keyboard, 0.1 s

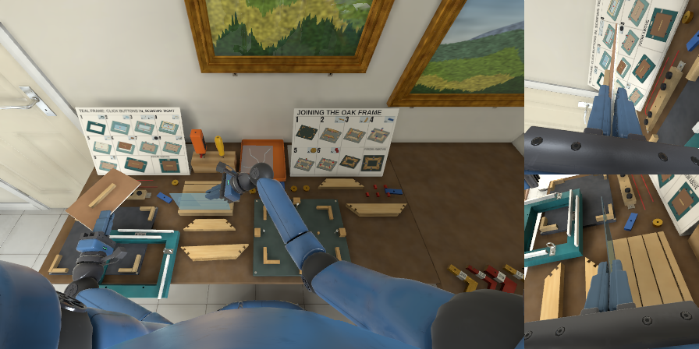R -184 702 404, -82 58 1, 1 -1 100, 5. L -502 677 311, -9 0 100, 1 100 0, 10. Base. Head 0 55. Camera 844, 0 82 57, 100 0 0

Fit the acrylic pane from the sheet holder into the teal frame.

R> r9 x5 L> x10
